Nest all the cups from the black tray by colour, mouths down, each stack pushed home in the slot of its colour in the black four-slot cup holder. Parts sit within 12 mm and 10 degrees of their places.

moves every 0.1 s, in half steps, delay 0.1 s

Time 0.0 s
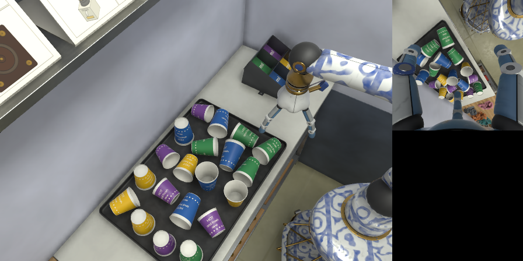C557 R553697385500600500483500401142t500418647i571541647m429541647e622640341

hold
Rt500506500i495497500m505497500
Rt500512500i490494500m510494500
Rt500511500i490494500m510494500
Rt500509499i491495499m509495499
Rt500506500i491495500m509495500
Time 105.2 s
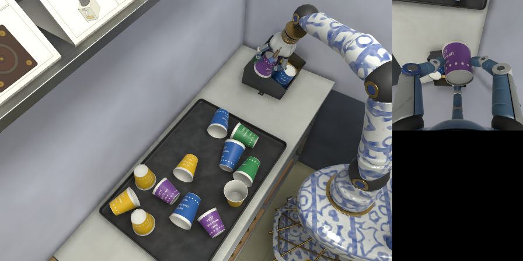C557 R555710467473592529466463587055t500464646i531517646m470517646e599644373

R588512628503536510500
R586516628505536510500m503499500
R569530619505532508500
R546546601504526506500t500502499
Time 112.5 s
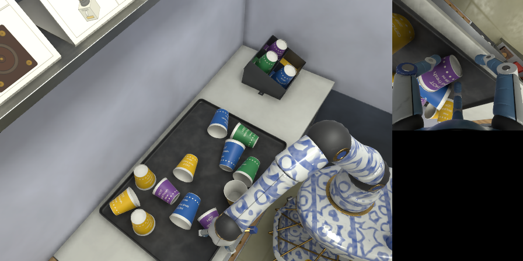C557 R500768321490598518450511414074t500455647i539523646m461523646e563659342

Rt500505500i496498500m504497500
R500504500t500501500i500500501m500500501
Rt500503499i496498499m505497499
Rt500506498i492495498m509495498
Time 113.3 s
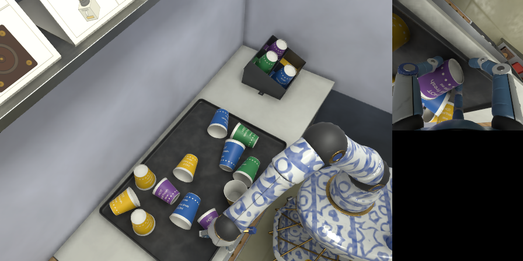C557 R499770321490598518451511414057t500460646i528516644m469521646e562659342

R522372559490526479500t500508499i499499500m506491498
R539364595481542465500t500505499i503501501m503492499
R549378621473552458500t500503500i505503502m501493500
R552412631463554461500t500502500i505503502m500495500
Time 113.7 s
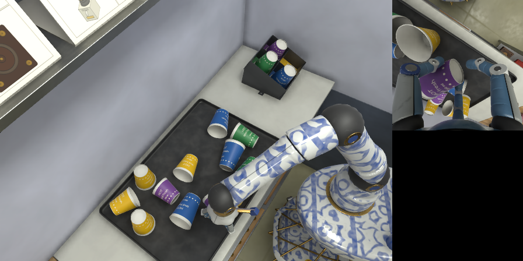C557 R505746333506599512437513423052t500462646i524514644m470520646e571652351

R551450627459552467500t500501500i505503502m500496500
R549474619458550475500i504502501m500498500
R549482619454550481500
R549486615455546491500t500501500i502501500m501499500
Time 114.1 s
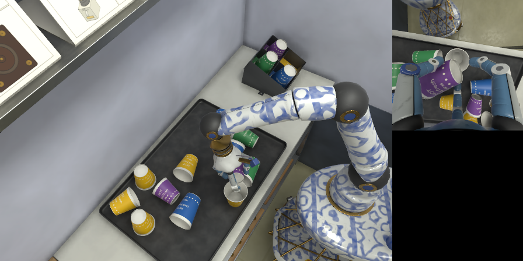C557 R516733358527594477415511448058t500461647i530517646m467518647e576650365

R548492611458544497500
R550498607458544503500i501501500m501500500
R550504609459546509500t500501500i501501500
R552508606461546515500
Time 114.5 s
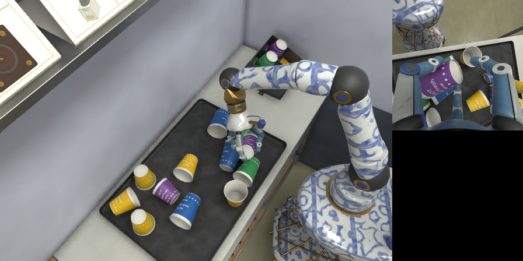C557 R524730378518582445404502473060t500461647i532518646m467519647e581651378

R554510604463546519500
R556516604468548524500
R558522604470550528500
R562526604474552532500
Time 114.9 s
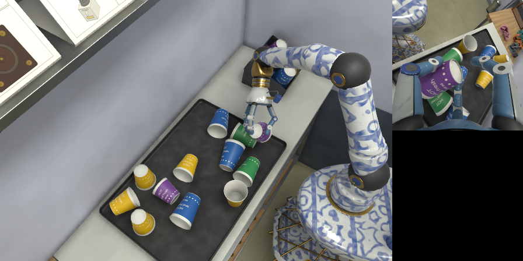C557 R535732403481560423402485513061t500461647i533519646m467520647e588655393

R564530602479556536500t500500499
R568536601483560541500
R572542605487564545500
R569554597493564543500t500502500i499499500m502498499
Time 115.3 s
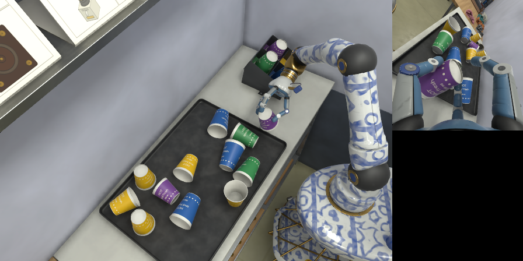C557 R547737426437536431422466554061t500460646i533519646m467520647e600662408

R558562582499558536500t500505499i495497499m505496498
R538558553502540524500t500506499i494497499m506495498
R520548527501522512500
R505528508500508504500t500504500i499500500m503496500
